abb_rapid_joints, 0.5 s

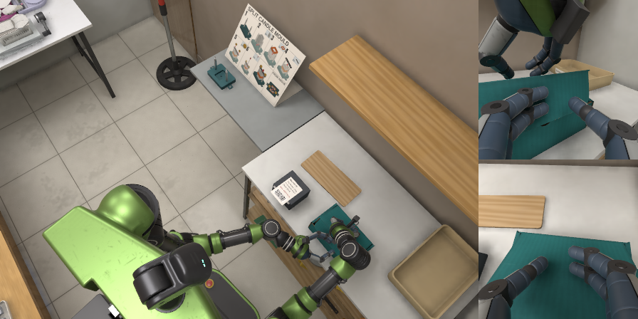R joints 5 10 105 44 -86 77, 640 -183 931, 60 2 -80, 4 -100 0, 26, tips 0 -22 145, 12 21 147, -12 21 146. L joints -31 3 85 86 -51 5, 540 -187 915, 74 -66 -10, -67 -75 0, 25, tips 0 22 146, 12 -21 147, -12 -19 146. Torso joints 617. Base. Camera 74 -147 2271, 32 31 -90, 70 -71 1
T_ROB_R: MoveAbsJ [5.0,10.1,105.4,44.0,-85.6,77.4], vmax, fine, tool0;
T_ROB_R: g_MoveTo 26.0;
T_ROB_R: Set_thumb [0.0,-21.8,145.2];
T_ROB_R: Set_index [11.5,21.4,146.5];
T_ROB_R: Set_middle [-11.5,21.0,146.0];
T_ROB_L: MoveAbsJ [-31.3,2.9,85.4,85.5,-50.6,5.3], vmax, fine, tool0;
T_ROB_L: g_MoveTo 24.7;
T_ROB_L: Set_thumb [0.0,21.9,145.7];
T_ROB_L: Set_index [11.5,-21.0,146.5];
T_ROB_L: Set_middle [-11.5,-18.9,146.0];
Set_torso [617.5];
Set_base [0.0,0.0,0.0];

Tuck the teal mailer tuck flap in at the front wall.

T_ROB_R: MoveAbsJ [4.8,11.1,104.2,43.3,-88.9,80.4], vmax, fine, tool0;
T_ROB_R: g_MoveTo 25.9;
T_ROB_R: Set_thumb [0.0,-21.9,145.2];
T_ROB_R: Set_index [11.5,21.4,146.8];
T_ROB_R: Set_middle [-11.5,21.0,147.0];
T_ROB_L: MoveAbsJ [-31.3,2.9,83.5,87.0,-50.4,2.9], vmax, fine, tool0;
T_ROB_L: g_MoveTo 26.9;
T_ROB_L: Set_index [11.5,-21.1,146.4];
T_ROB_L: Set_middle [-11.5,-24.1,147.7];
Set_base [-0.1,-0.2,0.0];
